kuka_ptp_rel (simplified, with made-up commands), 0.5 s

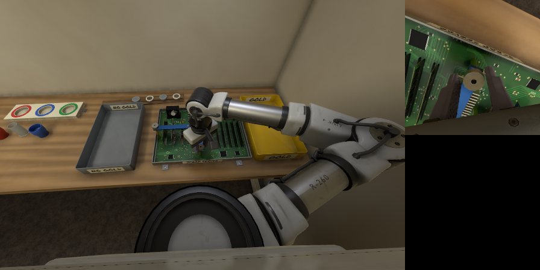R joints 72 97 -91 140 -86 84 -149, 555 -9 896, 0 0 -100, -60 80 0, 34. Torso joints 628. Base. Head -2 54. Camera 243 -3 1410, 58 -2 -81, -4 -100 0

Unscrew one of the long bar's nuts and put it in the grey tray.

PTP_REL {A1 -0.26, A2 1.34, A3 -0.28, A4 0.13, A5 0.41, A6 -1.01, A7 59.77}
